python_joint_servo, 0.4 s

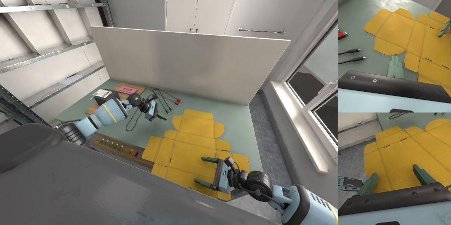R joints 48 51 -77 118 -103 25 -36, 330 -54 873, 14 84 -52, 99 -15 1, 96. L joints 51 43 -44 84 -84 60 -59, 535 200 915, 22 -74 -64, -96 -29 0, 0. Torso joints 499. Base. Camera 114 27 1426, 66 23 -71, 33 -94 0
right.servo_j([0.846, 0.894, -1.341, 2.053, -1.795, 0.429, -0.626])
right.gripper.move(0.096)
left.servo_j([0.897, 0.752, -0.769, 1.462, -1.459, 1.044, -1.026])
left.gripper.move(0.000)
torso.move(0.499)
base.move(0.000, 0.000, 0.000)

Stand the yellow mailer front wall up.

right.servo_j([0.741, 0.887, -1.306, 2.059, -2.050, 0.344, -0.604])
left.servo_j([0.899, 0.753, -0.767, 1.458, -1.456, 1.048, -1.030])
